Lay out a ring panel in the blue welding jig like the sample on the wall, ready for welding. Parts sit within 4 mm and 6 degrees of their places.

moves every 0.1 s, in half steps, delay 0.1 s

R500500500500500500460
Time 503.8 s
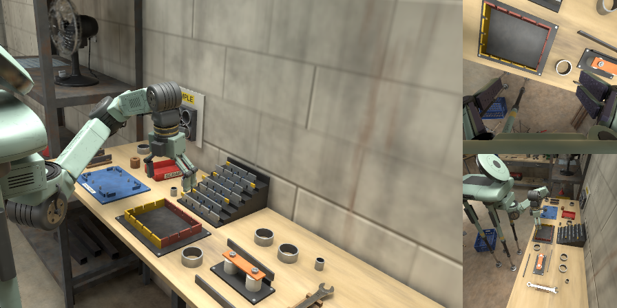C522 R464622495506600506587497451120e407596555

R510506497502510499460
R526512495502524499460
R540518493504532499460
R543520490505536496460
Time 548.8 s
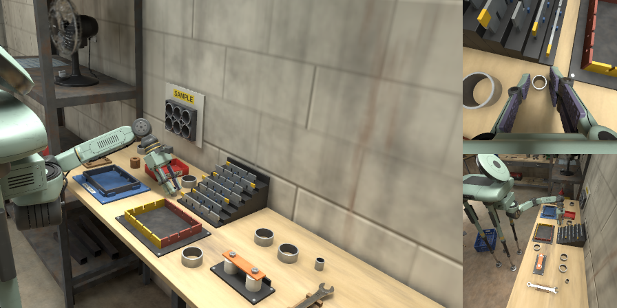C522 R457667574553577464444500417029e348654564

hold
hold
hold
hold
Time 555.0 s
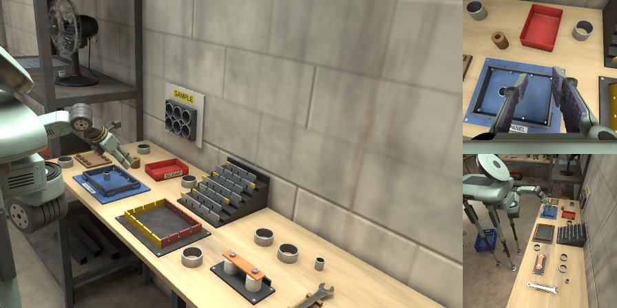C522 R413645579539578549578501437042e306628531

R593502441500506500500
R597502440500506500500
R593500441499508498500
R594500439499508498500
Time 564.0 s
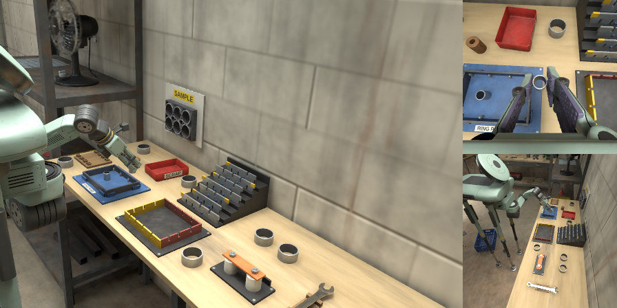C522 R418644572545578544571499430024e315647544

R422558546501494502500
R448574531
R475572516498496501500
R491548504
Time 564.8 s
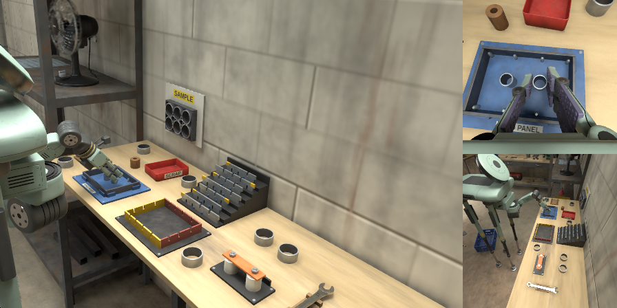C522 R401661582542578546574500433024e307667527

R501512502
R501514502
R500514500
R500510500
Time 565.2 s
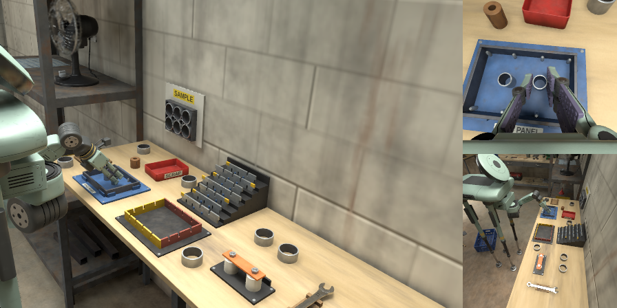C522 R401663582542578546574500433024e307668526

R500506500
hold
hold
R500502500500500500510
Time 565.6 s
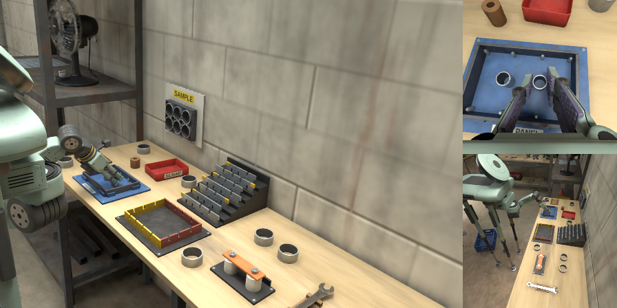C522 R401665582542578546574500433024e307670526

hold
hold
hold
hold
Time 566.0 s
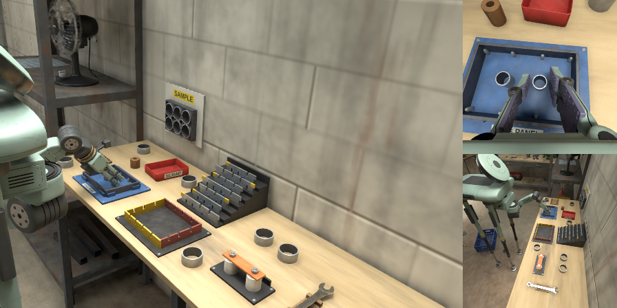C522 R401665582542578547574500433034e307670525

hold
R500476500
R503450498500500500488
R518428487
R539422476497502500500
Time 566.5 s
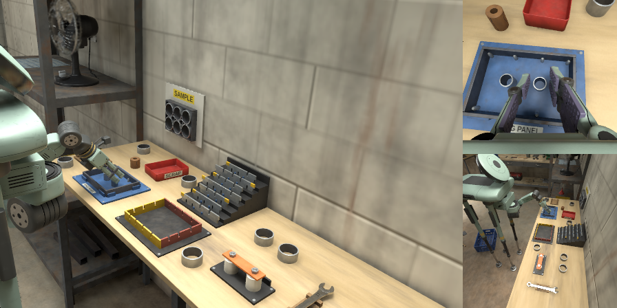C522 R401660582542578547574500433032e307666528

R564436459497504500500
R583460448499506498500
R594480439499506498500
R596492438
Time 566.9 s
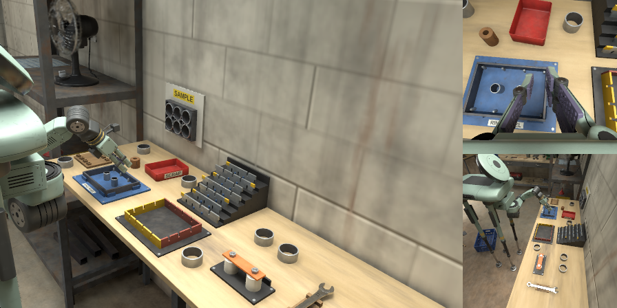C522 R413646574544578544572499431022e313650541

R596500438499504498500e572446569
R598500437499506498500e584448565
R595500437497506500500e590444560
R593500438497506500500e600444553
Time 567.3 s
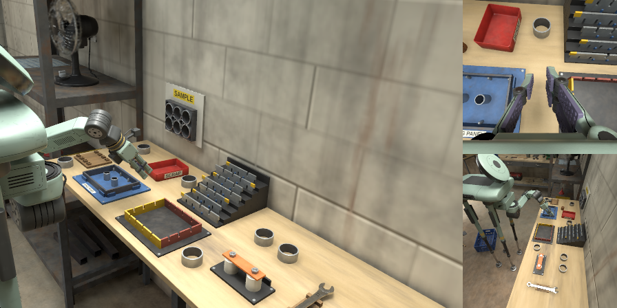C522 R434646560545579542570498429022e328637555

R596502438499506498500
R596500438499506498500
R596500438
R596500438499504498500
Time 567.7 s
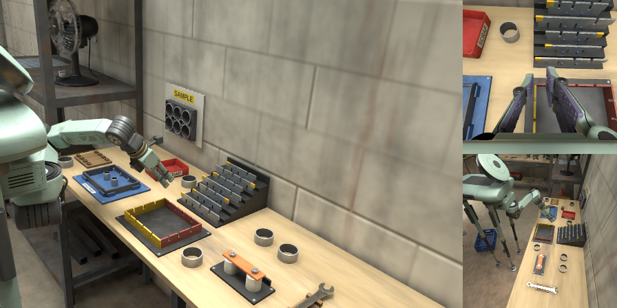C522 R455646547546579540568497426022e351624565

R598500437499506498500
R598498437497506500500
R596498438497506500500
R596500438499506498500
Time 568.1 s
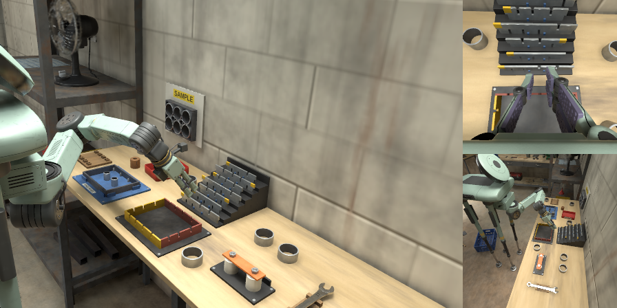C522 R476646533547580537565497425022e378613567

R596500438499506498500
R594500439499506498500e608488471
R594500439
R596500438497504500500
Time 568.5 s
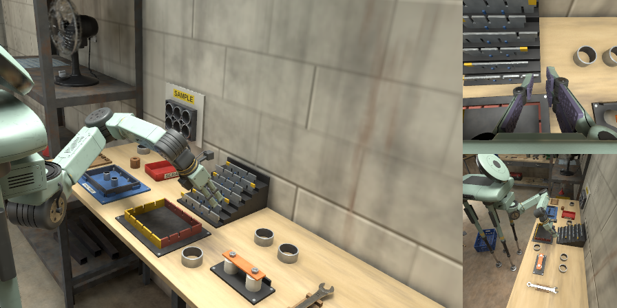C522 R496646520549580535563496422022e403607562

R599500439497506500500
R597500440498506497500
R599500439498506497500
R597500440499506498500
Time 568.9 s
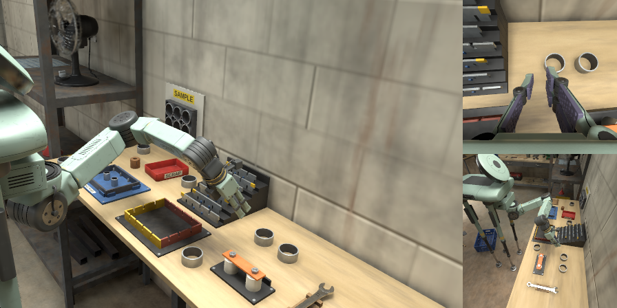C522 R517646506550580532560495420022e424606551

R599502439499506498500
R599506439499506498500
R592518443497506500500
R588532447
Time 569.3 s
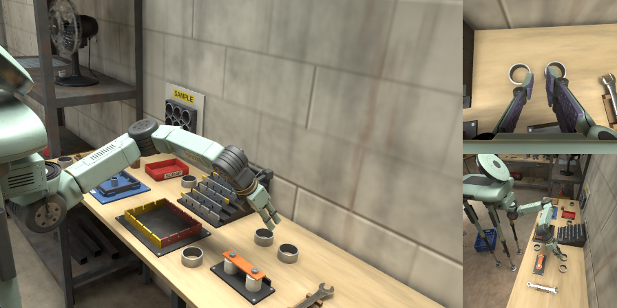C522 R538646492551581530557494418022e442607537

R566552461499504498500
R542564476499506498500
R520544493
R506518501
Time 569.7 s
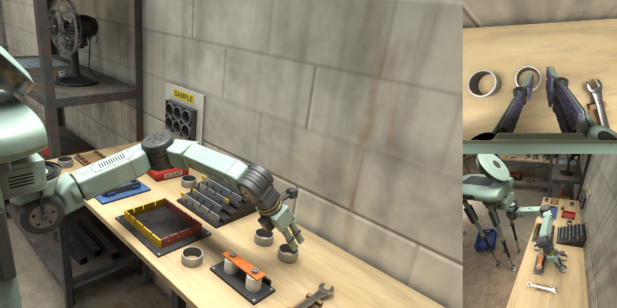C522 R552655483552581527555493417022e453613526

hold
R500502503500500500500
R501504502
R502514503
